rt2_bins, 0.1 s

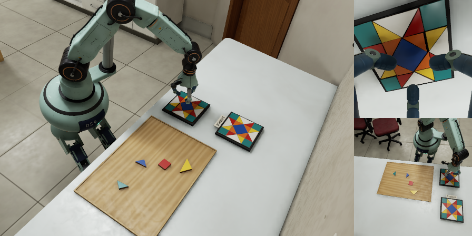R 309 355 86, -2 -1 -100, -84 54 1, 47, tips 0 -31 132, 27 16 133, -27 16 133. Base. Camera 987 -475 1036, -45 53 -72, 70 71 8

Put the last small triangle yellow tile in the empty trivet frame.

0 115 115 138 128 128 128 171 128 128 128 128 128 128 128 128 128 128 128 128
